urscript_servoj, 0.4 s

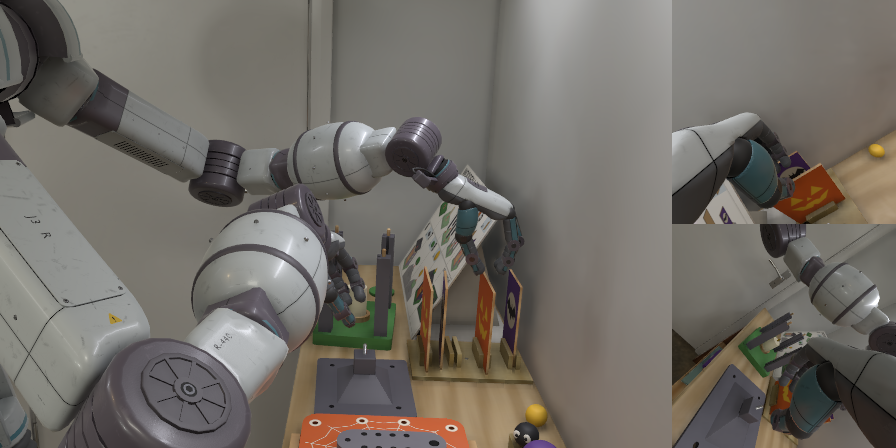R joints 53 42 -69 126 31 -51 1, 543 37 985, 47 6 -88, 24 95 20, 40, tips 21 28 153, 30 88 155, 5 88 155. L joints 58 32 -49 93 33 -67 34, 816 115 1018, 14 -3 -99, -97 20 -14, 18, tips 22 -39 153, 30 -77 154, 6 -78 155. Torso joints 561. Base. Camera 335 -972 1414, 17 95 -27, 98 -17 2
servoj([0.9335, 0.7394, -1.1998, 2.2017, 0.5419, -0.8824, 0.0100]) # right
rq_move(169) # right
set_thumb([0.021, 0.028, 0.153]) # right
set_index([0.030, 0.088, 0.155]) # right
set_middle([0.005, 0.088, 0.155]) # right
servoj([1.0193, 0.5577, -0.8533, 1.6196, 0.5679, -1.1731, 0.5852]) # left
rq_move(216) # left
set_thumb([0.022, -0.039, 0.153]) # left
set_index([0.030, -0.077, 0.154]) # left
set_middle([0.006, -0.078, 0.155]) # left
set_torso([0.561])
set_base([0.000, 0.000, 0.0000])

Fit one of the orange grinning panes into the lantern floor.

rq_move(170) # right
servoj([0.9812, 0.5548, -0.8604, 1.5957, 0.5457, -1.1187, 0.5766]) # left
rq_move(215) # left
set_middle([0.006, -0.078, 0.154]) # left
